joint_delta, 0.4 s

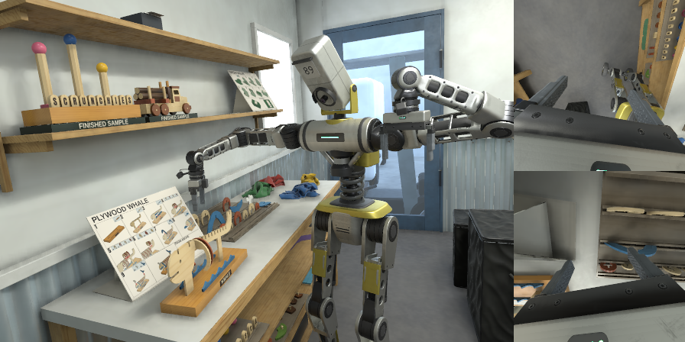R joints 64 91 -74 94 -92 78 57, 354 -529 163, 2 -3 -100, -80 -60 0, 98. L joints 163 85 -124 130 -58 115 -129, 248 328 390, 0 0 -100, 0 -100 0, 110. Torso joints 474. Base. Camera 1206 692 553, -70 -69 -18, -69 72 -9

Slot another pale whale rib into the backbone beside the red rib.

R457488479316559451458500 B500500500
